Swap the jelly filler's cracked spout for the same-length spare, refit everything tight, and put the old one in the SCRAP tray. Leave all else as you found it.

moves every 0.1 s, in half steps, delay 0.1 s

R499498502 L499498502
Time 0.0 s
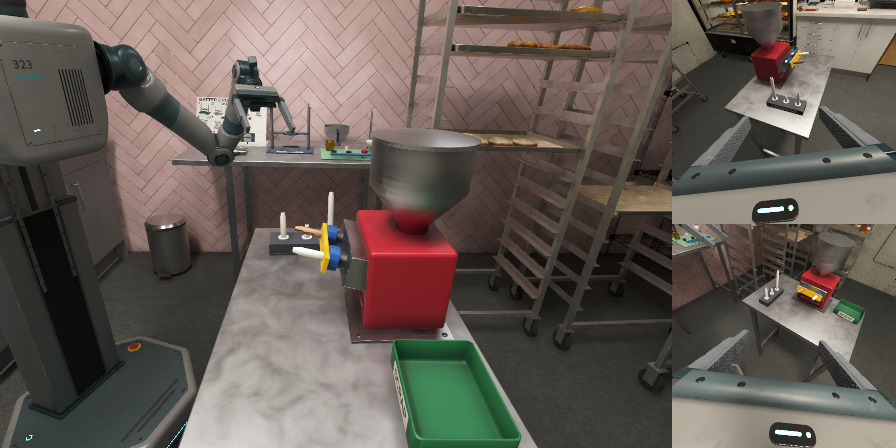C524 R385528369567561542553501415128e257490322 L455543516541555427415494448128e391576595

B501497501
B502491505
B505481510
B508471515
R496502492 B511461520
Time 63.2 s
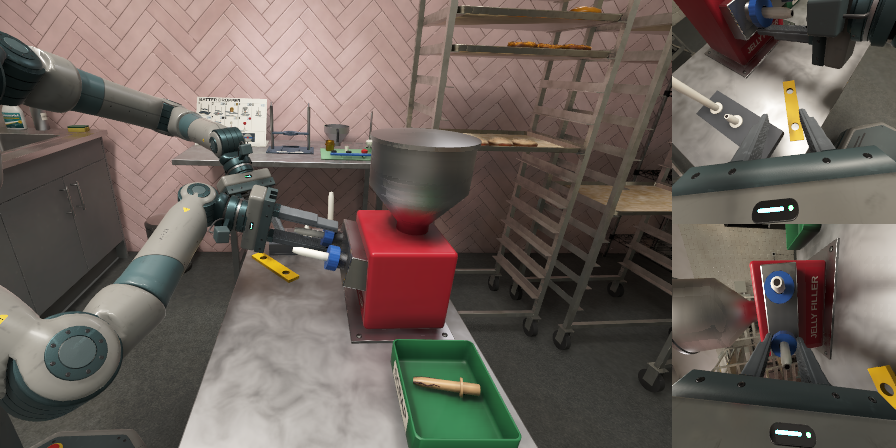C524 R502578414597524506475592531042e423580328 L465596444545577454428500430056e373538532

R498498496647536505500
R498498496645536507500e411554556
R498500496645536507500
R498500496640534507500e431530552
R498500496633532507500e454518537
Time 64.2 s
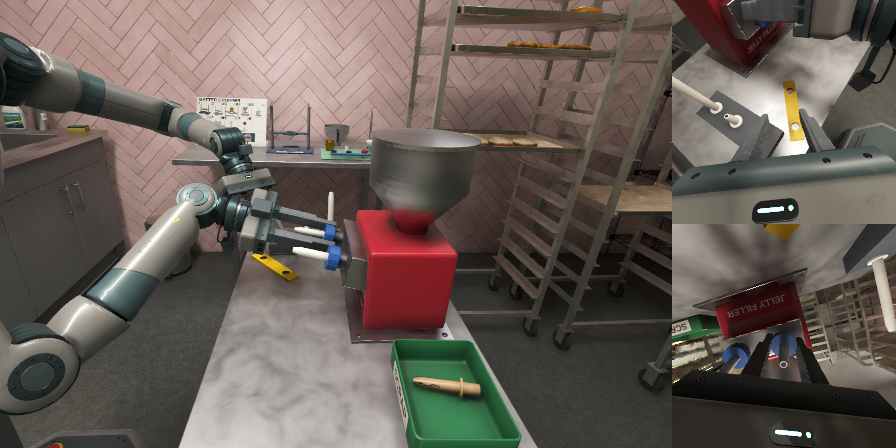C524 R503578414597524506505459591042e398596343 L465596444545577454428500430056e373538532

R497498497
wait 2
R498498496500500500500
hold
R498498496500500500512
hold
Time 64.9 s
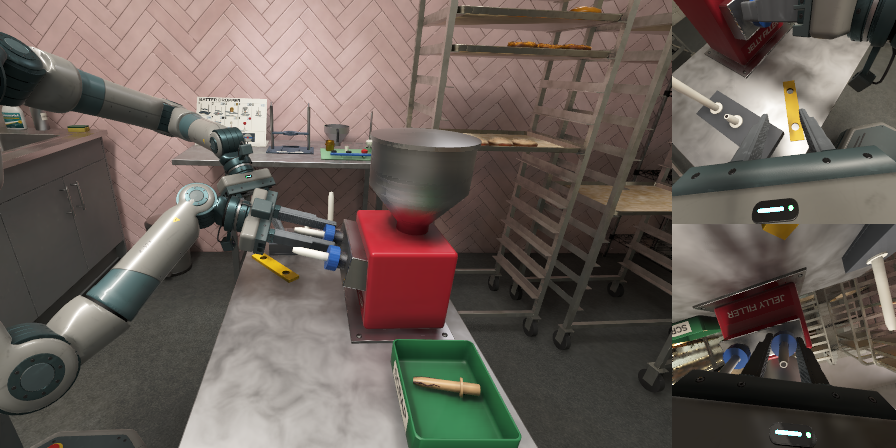C524 R503578414597524506505458591042e397597343 L465596444545577454428500430056e373538532

hold
hold
R496498502476494498506
R496498502430484496500
R497498500387472494500e573466454
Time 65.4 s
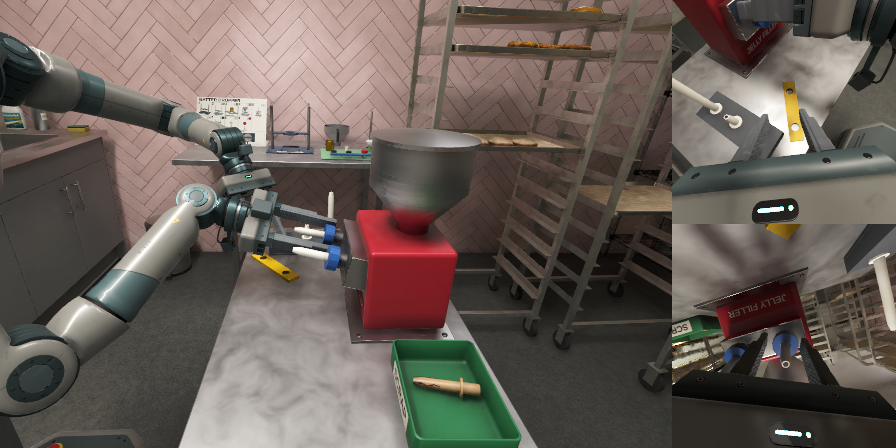C524 R503578414597524506504460592060e398596342 L465596443545577454428500430056e373538532

R498498499362466494500
R498498496353464495500e597444443
R498498496352464493500
R498498496352464493500e595428455
R497498497352464493500
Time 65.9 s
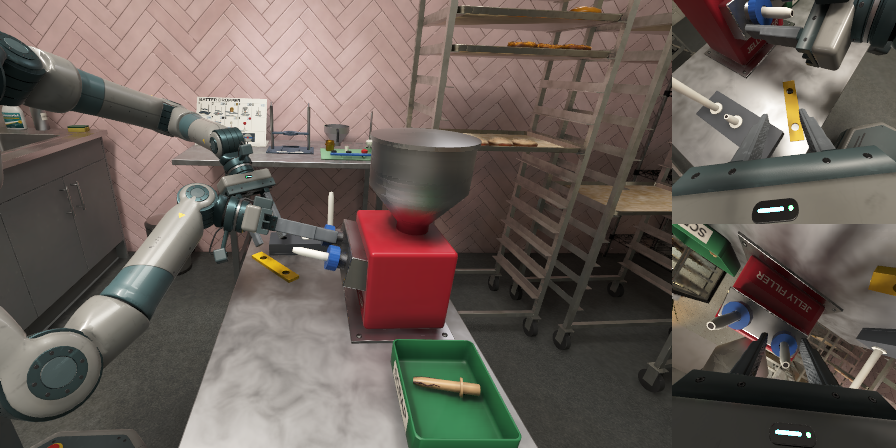C524 R502578414597524506483550585060e415588332 L465596443545577454428500430056e373538532

R497498497352464493500e588412469
R497498497352464493500
R498498496352464493500
R498498496352464496500e576398493
R498498499352464496500
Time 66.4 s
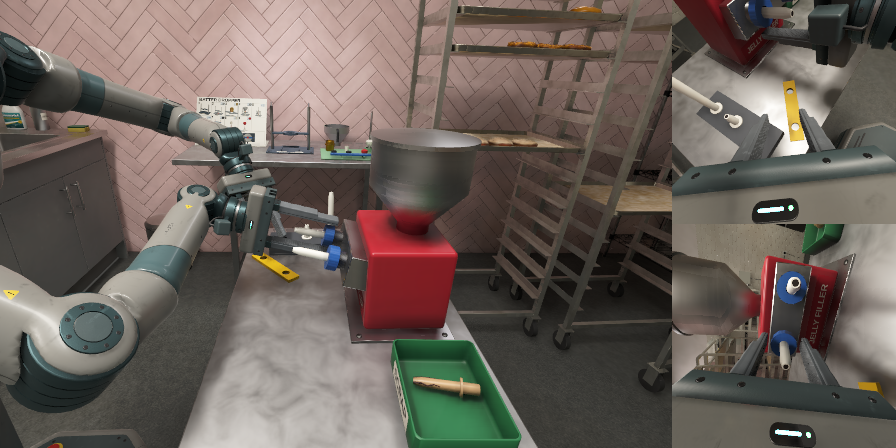C524 R502578414597523506478597489060e433570325 L465596443545577454428500430056e373538532

R498496499352464493500
R497498497352464493500e557384516
R498496496352464493500
R498496496352464493500
R497496497352464493500
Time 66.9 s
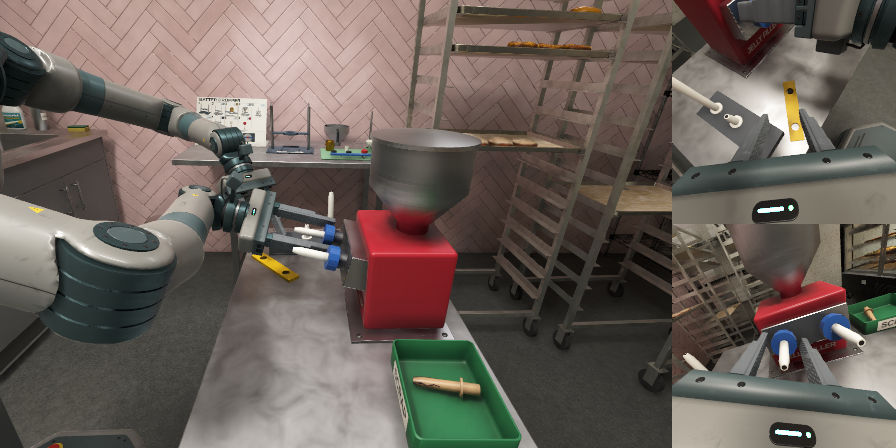C524 R502578414597523506498534406060e446547327 L465596443545577454428500430056e373538532

R497498497352464493500
R497498497352466496500e519378558
R497498497352466496500
R497496497352466493500
R498496496373470496460
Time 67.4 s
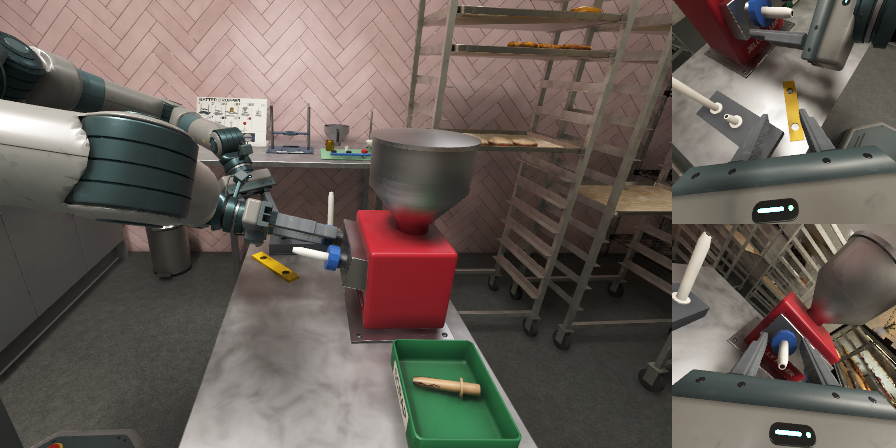C524 R502578414597523506521432429060e452521337 L465596443545577454428500430056e373538532

R498496496419482497460
R498496496463492500460
R498498496492498501490
R498498496522506502490
R497498497569516505490
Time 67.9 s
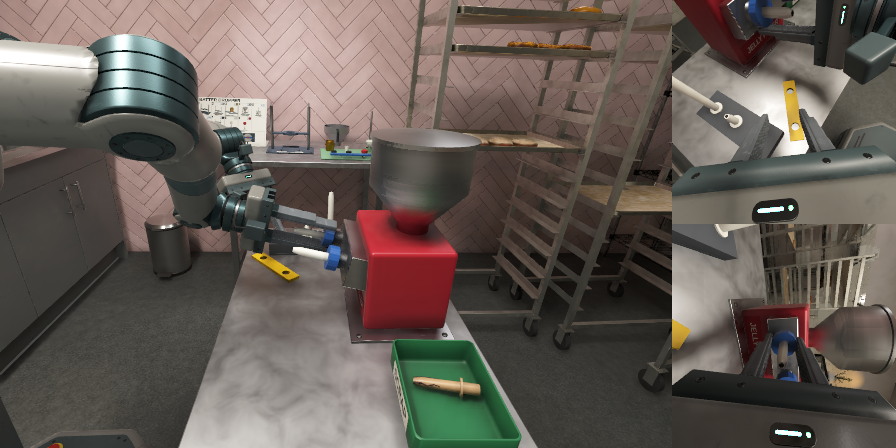C524 R502578414597523506524405481043e451509345 L465596444545577454428500430056e373538532

R497498497611528507500
R497498497639534509500
R497498497647536508500
R497498497650536508500
R497498497651536506500e477616450
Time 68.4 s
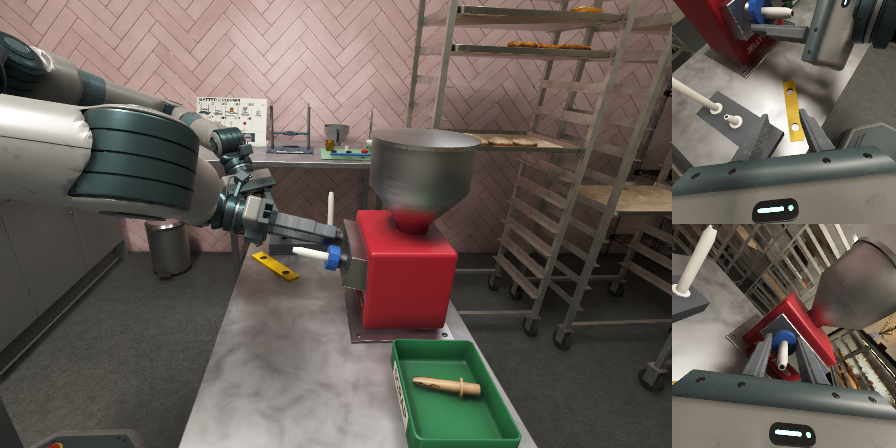C524 R502578414597524505518444419043e451525335 L466596443545577454428500430056e373538532

R497498497651536506500
R497498497651536506500
R497496497651536506500
R497496497651536506500
R497496497650536505500e438612490
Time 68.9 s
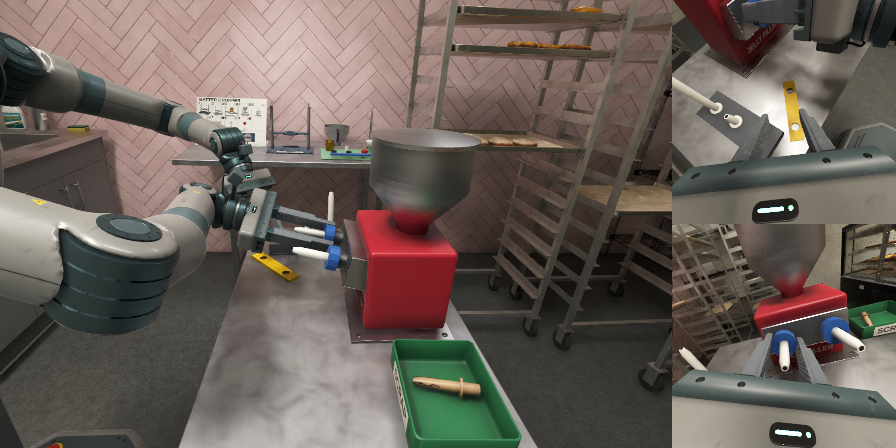C524 R502578414597525505492547412043e445550327 L465596443545577454428500430056e373538532

R497496497650536505500
R497496497650536505500
R497496497651538504500e423598514
R497496497651538504500
R497496497651538504500
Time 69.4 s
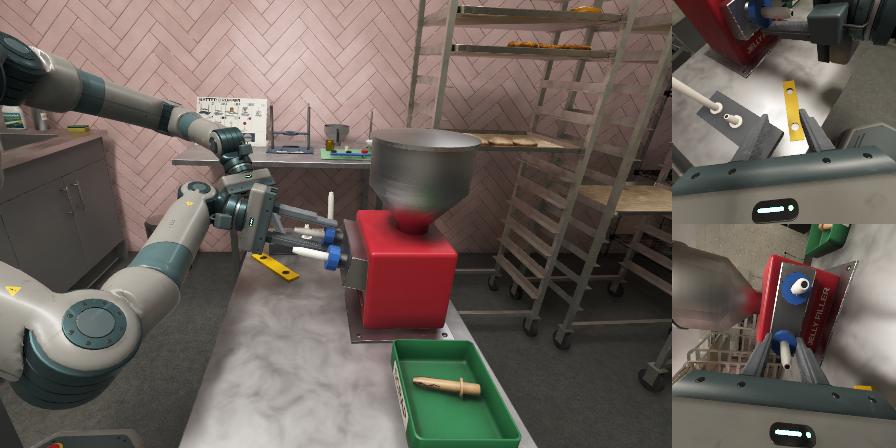C524 R502578414597525505475597504043e430573326 L465596443545577454428500430056e373538532

R497496497650538505500e411580538
R498496496650538505500
R498496496650538505500e408562551
R498496496651538506500
R497496497651538506500e406548565
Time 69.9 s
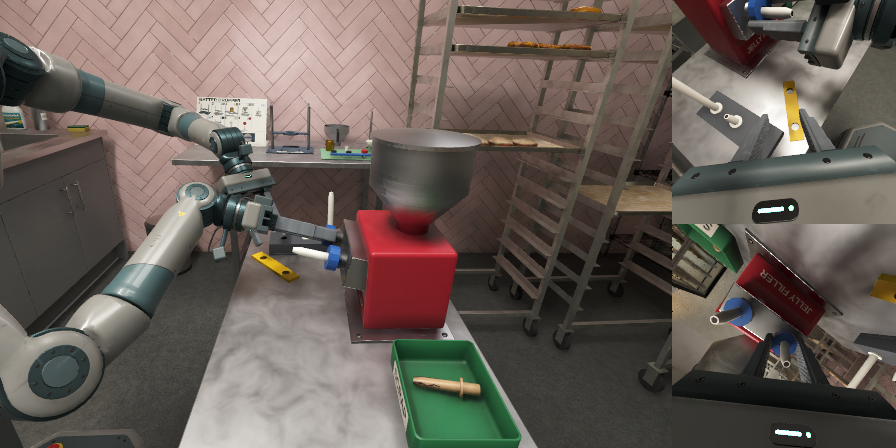C524 R502578414597524506485537592043e412590334 L465596443545577454428500430056e373538532

R498498496628534506500
R498498496581522503500
hold
R498498496510504501500
hold
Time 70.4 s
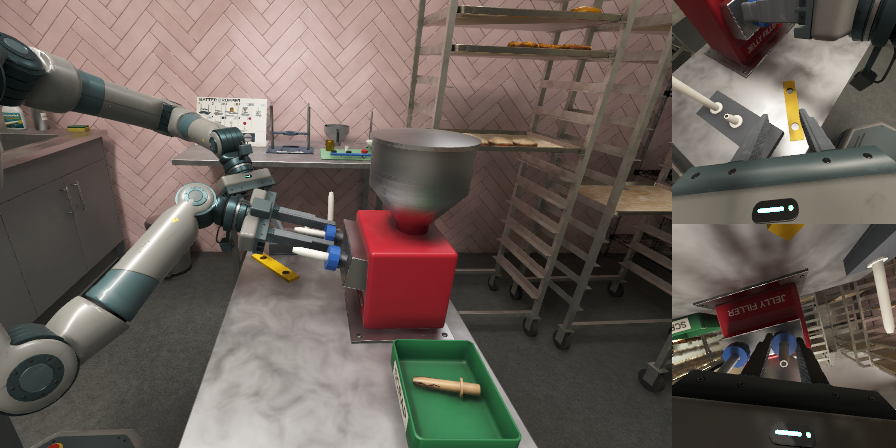C524 R502578414597524506504460591043e397597343 L465596444545577454428500430056e373538532

hold
R498498496500502500512
hold
hold
hold
